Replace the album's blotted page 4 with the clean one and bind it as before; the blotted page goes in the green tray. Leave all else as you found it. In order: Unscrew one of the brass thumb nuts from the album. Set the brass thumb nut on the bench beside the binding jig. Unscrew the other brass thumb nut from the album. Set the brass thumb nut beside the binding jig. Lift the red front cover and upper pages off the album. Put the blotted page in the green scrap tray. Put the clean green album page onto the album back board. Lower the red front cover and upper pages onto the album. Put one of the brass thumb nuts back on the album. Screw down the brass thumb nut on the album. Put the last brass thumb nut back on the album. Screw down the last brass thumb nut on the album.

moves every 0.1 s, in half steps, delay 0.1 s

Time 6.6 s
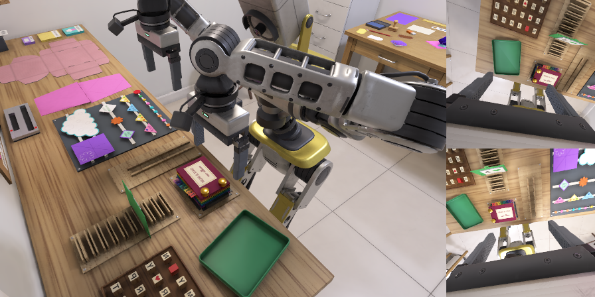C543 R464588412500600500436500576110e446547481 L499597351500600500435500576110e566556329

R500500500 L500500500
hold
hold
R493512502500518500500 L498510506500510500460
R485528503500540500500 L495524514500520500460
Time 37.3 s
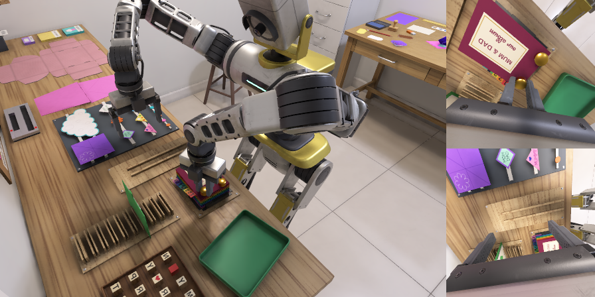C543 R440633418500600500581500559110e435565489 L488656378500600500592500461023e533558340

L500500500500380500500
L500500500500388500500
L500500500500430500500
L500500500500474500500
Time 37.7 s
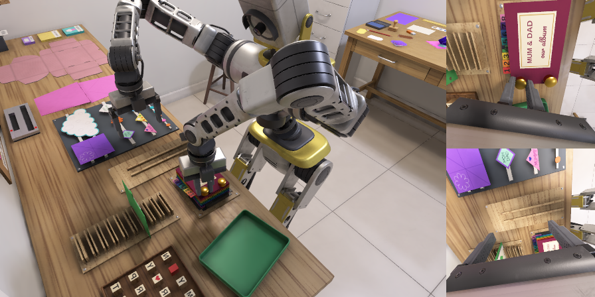C543 R440633419500600500581500559110e435565489 L488656378500600500591501541023e531551349

hold
hold
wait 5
L500494500
L500488500
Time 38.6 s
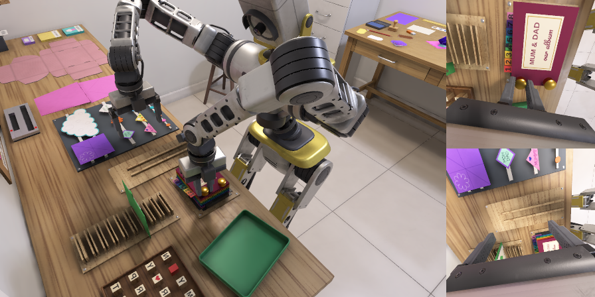C543 R440633419500600500581500559110e435565489 L488656378500600500589500546023e531550350

hold
hold
hold
hold
hold
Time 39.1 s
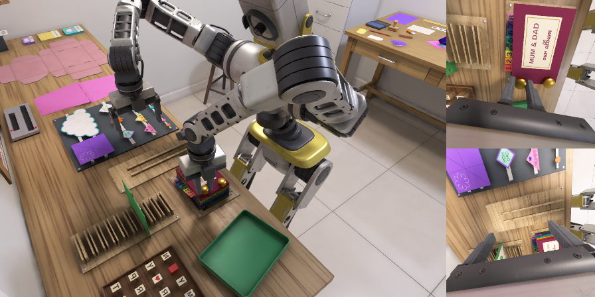C543 R440633419500600500581500559110e435565489 L488655378500600500589500546023e532549350

L500486500
L500474500500504500500
L499468492500520500500
L497472480500542500500
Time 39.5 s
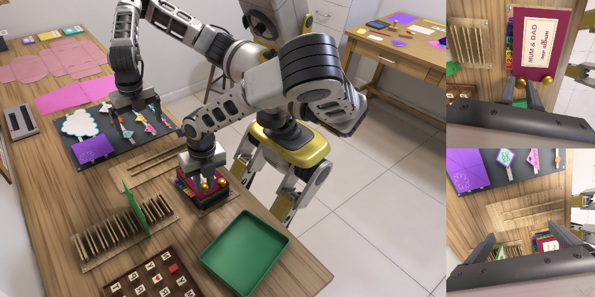C543 R440633419500600500581500559110e435565489 L488651378500600500590500543023e534548349

L495484466501570498500
L496494456500590500500
L494498452500598500500
L495500451500600500500
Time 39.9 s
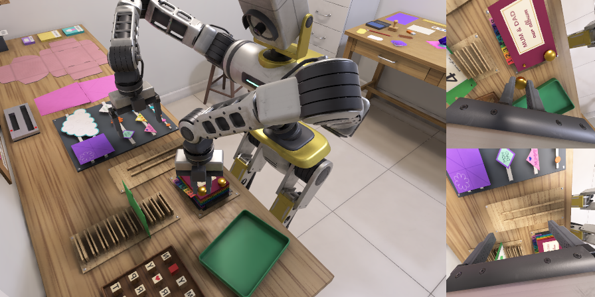C543 R440633418500600500581500559110e435565489 L487648370500600500599500489023e539553340

L495504451500600500500
L494508452499600502500
L494516455499602502500e512536474
L495526461500602500500e507536478
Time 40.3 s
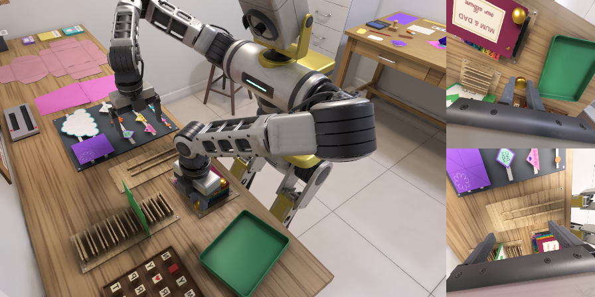C543 R440633418500600500581500559110e435565489 L486649360500600500566500425023e544562331

L496538472500600500500
L496546482499600502500
L499550492499602502500
L500550497500598500500
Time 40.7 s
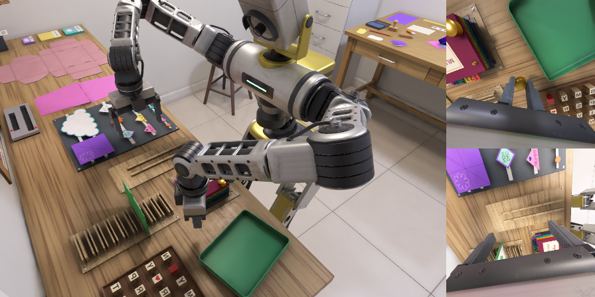C543 R440633418500600500581500559110e435565489 L485656354500600500506500400023e544571326

L500548500500580500500e485528496
L500542500500558500500
L500534500500530500500
L500524500500510500500
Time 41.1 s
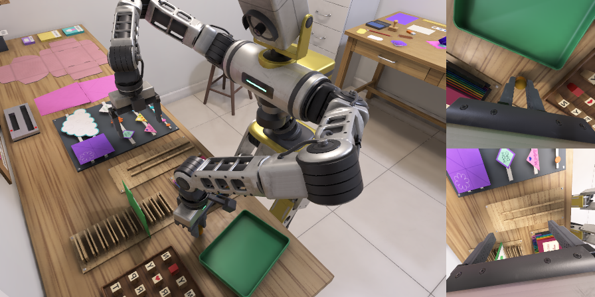C543 R440633419500600500581500559110e435565489 L485667354500600500447500415023e542578325

L500512500
L500504500500500500521
hold
hold
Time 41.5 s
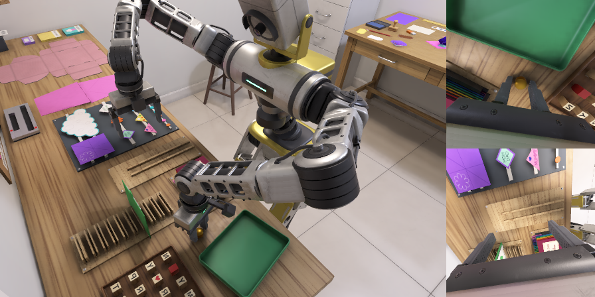C543 R440633419500600500581500559110e435565489 L485670354501600500445500416044e541580324

hold
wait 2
L500488500
L500474500
L500460500
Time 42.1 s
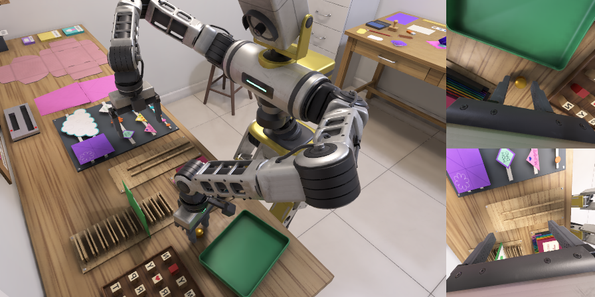C543 R440633418500600500581500559110e435565489 L485668354501600500445500416044e541579324

L500452500500504500500
L500450503500522500500
L502450507500546500500
L507452513500574500500
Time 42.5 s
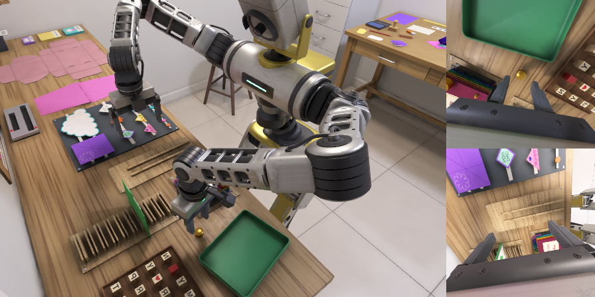C543 R440633419500600500581500559110e435565489 L485659354500600500440500420044e544575324

L510456520500594500500e513486500
L513466530500604500500e507490500
L516476538500606500500e502496501
L521488541500606500500e499502502
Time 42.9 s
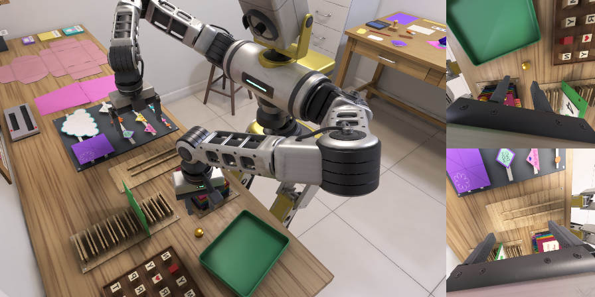C543 R440633419500600500581500559110e435565489 L488649360500600500402500483044e547572324

L520494543500608500500e494504501
L519498545500608500500e489508502
L520500546500606500500e489506502
L522500544500606500500e488506503
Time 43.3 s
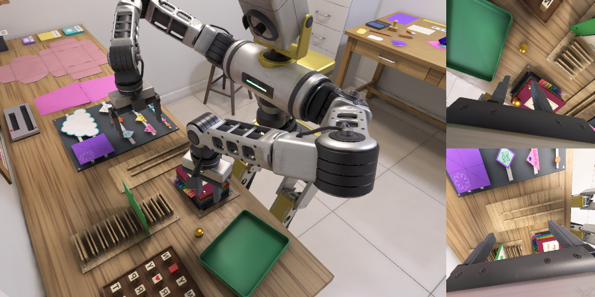C543 R440633418500600500581500559110e435565489 L492648368500600500414500550044e546573324

L522500544500606500500e484508505
L520500546500606500500e481508505
L520500546498606499500e478508506
L520502543498606499500e477508507
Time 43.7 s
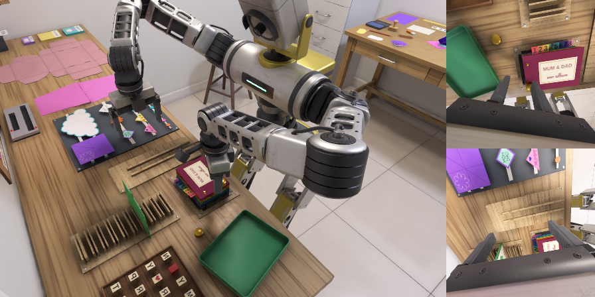C543 R440633418500600500581500559110e435565489 L497648379499600500485500599044e543574325

L518504542501602498500e477510507
L514506531501584498500e481510505
L508510519500562500500e486508505
L504508508500532500500
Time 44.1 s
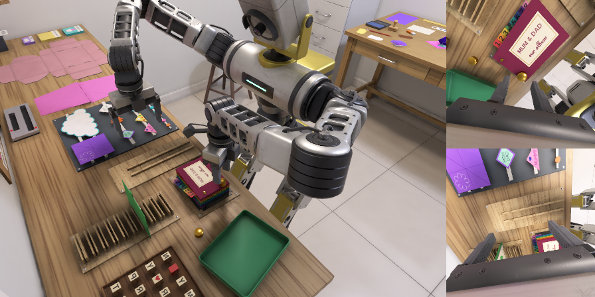C543 R440633419500600500581500559110e435565489 L500649387500600500551500586044e538576327

L502504501500510500500
L500500500
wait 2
L500508500500500500496
L500518500
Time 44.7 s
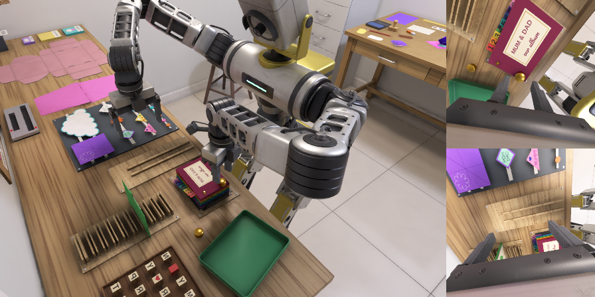C543 R440633418500600500581500559110e435565489 L501650387500600500559500581044e537577327

L500526500500502500500
L498528499
L498526499500502500500
L500520500
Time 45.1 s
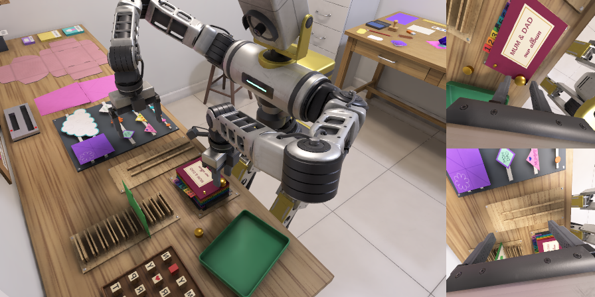C543 R440633419500600500581500559110e435565489 L500655387500600500559500580040e535580327

hold
hold
L500500500
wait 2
L500500500500500500472
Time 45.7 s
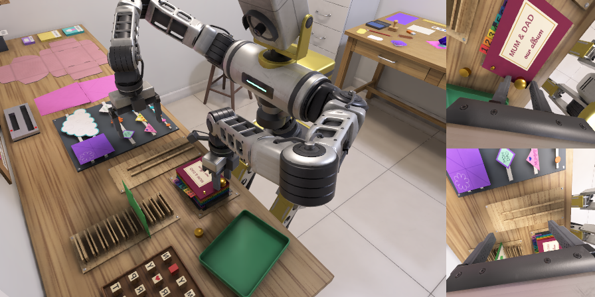C543 R440633419500600500581500559110e435565489 L500657387500600500560500580040e535581327

hold
hold
hold
L500500500500474500500
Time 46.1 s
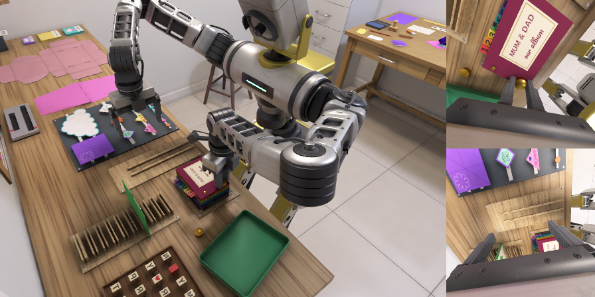C543 R440633418500600500581500559110e435565489 L500657387500600500560500580023e535581327

L500500500500426500500
L500500500500390500500e499494502
L500500500500380500500
L500500500500380500500e500488503
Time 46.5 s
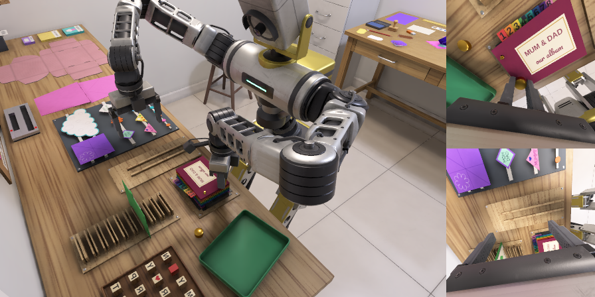C543 R440633418500600500581500559110e435565489 L501657387500600500518500598023e535581327

L498500499502380501500
L498500499502378501500
L498500499500378500500e500486503
L500500500500380500500
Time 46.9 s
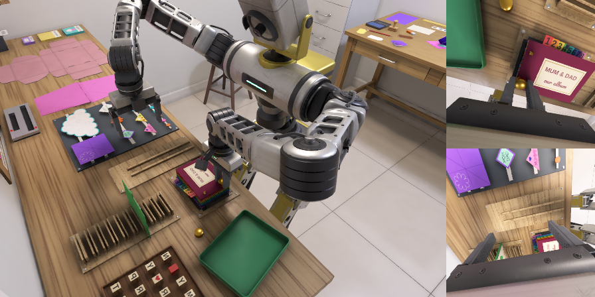C543 R440633419500600500581500559110e435565489 L501657387500600500426500567023e535579328

L500500500502380501500
L500500500502380501500
L500498500500380500500e498486506
L500498500500380500500
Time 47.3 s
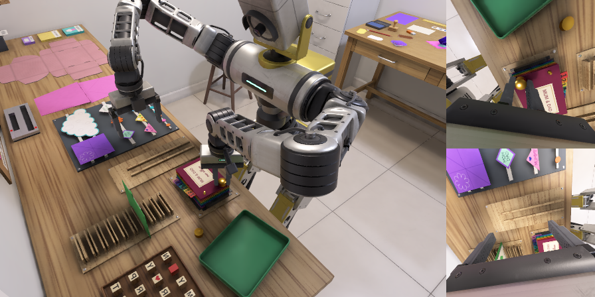C543 R440633418500600500581500559110e435565489 L500657387500600500401500485023e535577328

L500500500500380500500
L500500500500378500500e500488507
L500498500500378500500
L500498500500380500500
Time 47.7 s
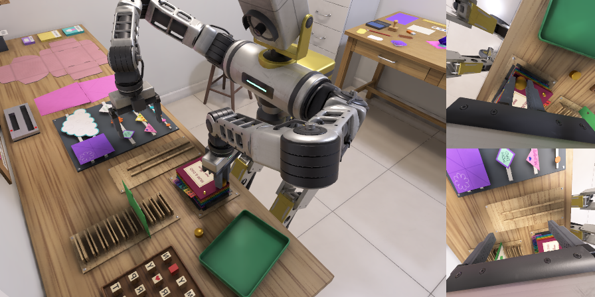C543 R440633419500600500581500559110e435565489 L500657387500600500441500419023e534574330

L500500500500380500500
L500500500500380500500e497482510
L500498500500380500500
L500498500500378500500
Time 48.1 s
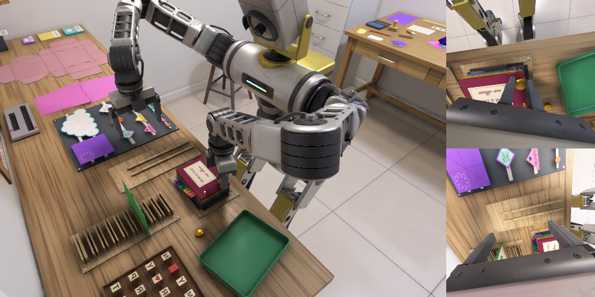C543 R440633418500600500581500559110e435565489 L500657387500600500526500403023e534572331

L500498500500378500500
L500498500500380500500e499478512
L500500500500380500500
L500498500500406500500
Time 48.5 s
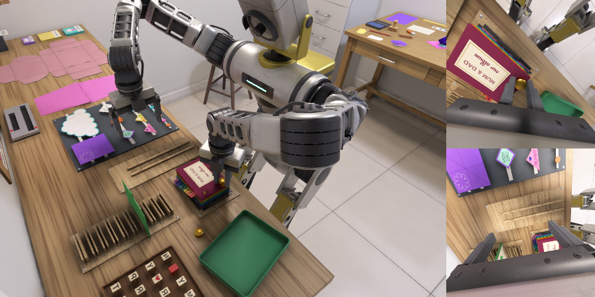C543 R440633418500600500581500559110e435565489 L500657387500600500592500460023e534568333

L499498502500454500500
L499500502500488500512
hold
hold
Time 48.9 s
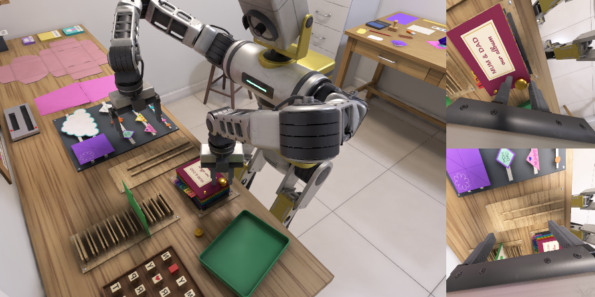C543 R440633419500600500581500559110e435565489 L500657387500600500600500502035e534566334

L501500498
hold
hold
hold
L500500500500550500500
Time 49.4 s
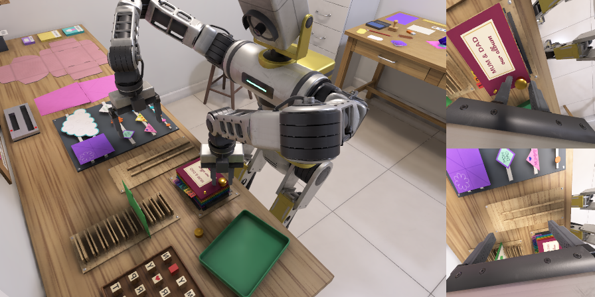C543 R440633419500600500581500559110e435565489 L500657387500600500600500502035e534566334

L500500500500600500500
L500500500500618500500e502514491
L500500500500620500500
L499500502500620500500
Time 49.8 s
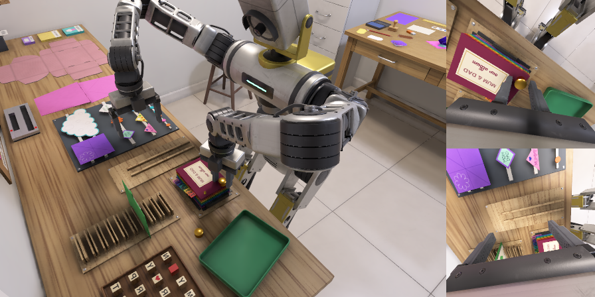C543 R440633418500600500581500559110e435565489 L501657387500600500585500447035e534569332

L500500500500620500500
L500500500500620500500e502508494
L502500501500620500500
L500500500500620500500
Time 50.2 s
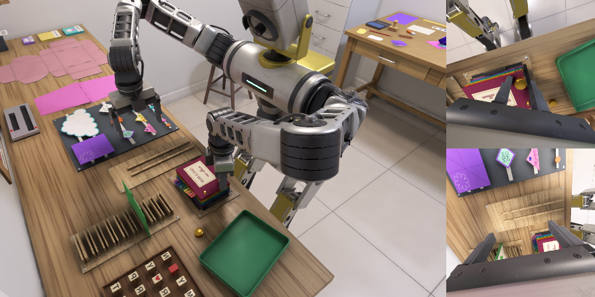C543 R440633418500600500581500559110e435565489 L500657387500600500501500400035e534572331

L500500500500620500500
L500500500500620500500e501508496
L500500500500620500500
L500500500500620500500
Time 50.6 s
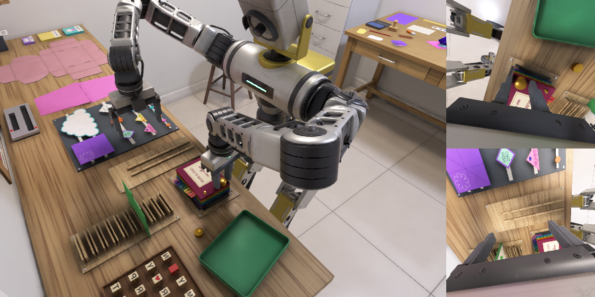C543 R440633418500600500581500559110e435565489 L501657387500600500430500429035e534575329

L500500500500620500500
L500500500500620500500e501508496
L500500500500620500500
L500500500500620500500
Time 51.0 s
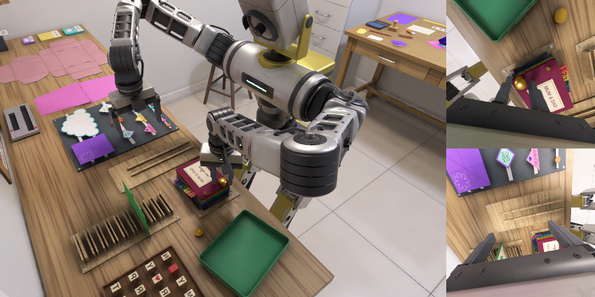C543 R440633418500600500581500559110e435565489 L500657387500600500402500521035e535577328

L502500501500622500500e501504498
L500500500500622500500
L500500500500620500500
L500500500500620500500
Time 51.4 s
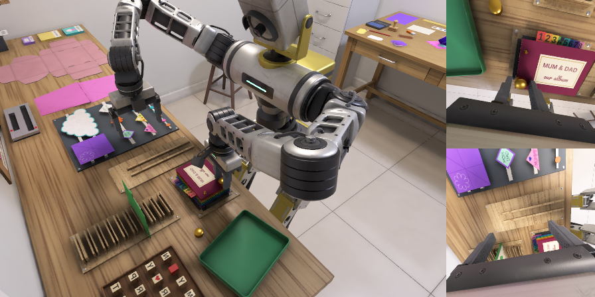C543 R440633419500600500581500559110e435565489 L501657387500600500446500584035e535579328

L501500498500620500500e501502498
L500500500500620500500
L500500500500612500500
L500500500500570500500
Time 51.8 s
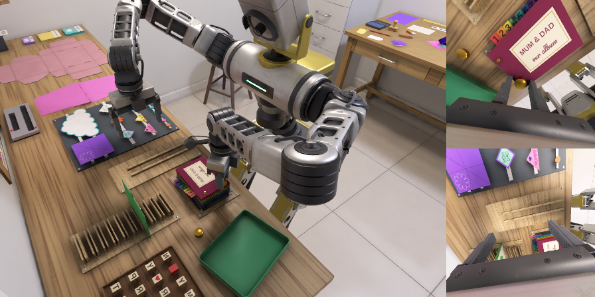C543 R440633419500600500581500559110e435565489 L501657387500600500541500591035e535581327

L500500500499526502482
hold
hold
hold
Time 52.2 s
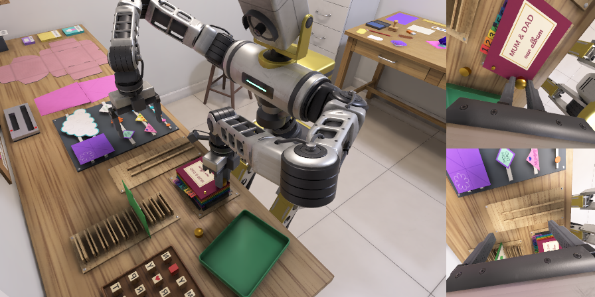C543 R440633419500600500581500559110e435565489 L501657387499600500560500580023e535582327

L500500500501492498500
L500500500501450498493
L500500500500404500504e499488504
L500500500500384500500
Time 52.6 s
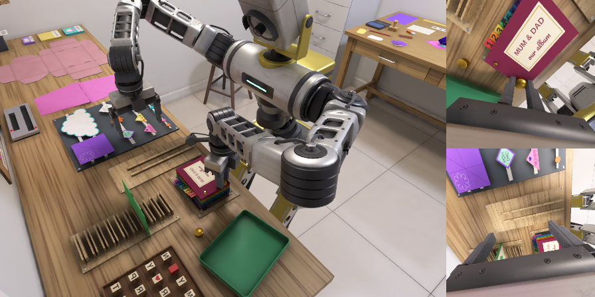C543 R440633419500600500581500559110e435565489 L501657387500600500538500593023e535582327

L500500500500380500500
L500500500500380500500
L500500500500380500500e498492503
L500500500500378500500
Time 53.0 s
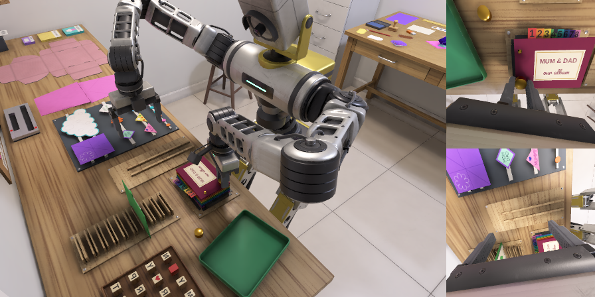C543 R440633418500600500581500559110e435565489 L501657387500600500452500588023e535580327

L500500500500378500500e499488504
L500500500500380500500
L500500500500380500500
L501500498500380500500e500488503
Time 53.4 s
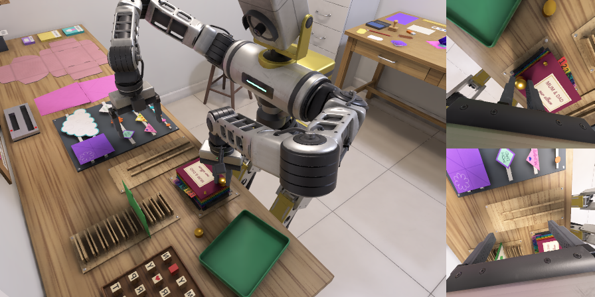C543 R440633419500600500581500559110e435565489 L501657387500600500401500517023e535578328

L501500498500380500500
L500500500500380500500
L500500500500380500500e500486507
L500500500500378500500
